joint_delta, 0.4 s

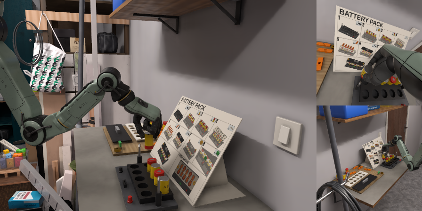R joints 71 22 110 16 -94 6, 358 -523 148, 25 10 -96, 42 -91 2, 15, tips 20 32 148, 20 79 150, 8 54 76, -14 52 68. Torso joints 670. Base. Camera -422 -1006 453, 85 49 -20, 50 -87 2

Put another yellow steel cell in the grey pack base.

R525476449514557453485t502514497i502487497m500500500r500500500 B500500500
